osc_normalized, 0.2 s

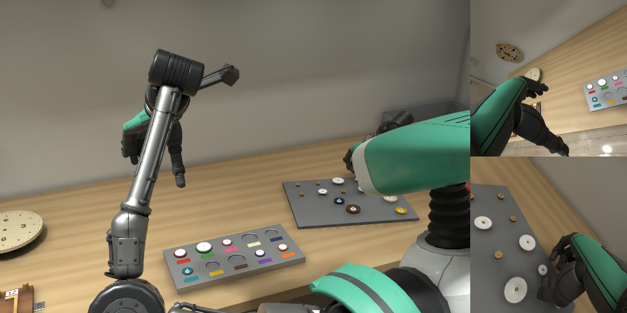R 633 -413 868, 0 1 -100, 100 3 0, 16, tips 17 25 107, 17 68 108, 6 44 74, -9 40 66, -22 39 60. L 467 284 1185, 0 0 -100, -100 0 0, 96, tips 15 12 123, 21 -106 124, 4 -106 125, -13 -107 122, -28 -104 102. Base. Camera -242 613 1578, 75 -50 -44, -57 -82 -3

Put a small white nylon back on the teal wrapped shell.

[-0.004, 0.009, -0.029, 0.000, 0.000, 0.000, 0.67, 0.000, 0.000, 0.000, 0.000, 0.000, 0.000, 0.000, 0.000, 0.000, 0.000, 0.000, 0.000, 0.000, 0.000, 0.000, 0.000, 0.000, 0.000, 0.000, 0.000, 0.000, -1.00, 0.000, 0.000, 0.000, 0.000, 0.000, 0.000, 0.000, 0.000, 0.000, 0.000, 0.000, 0.000, 0.000, 0.000, 0.000, 0.000, 0.000, 0.000]
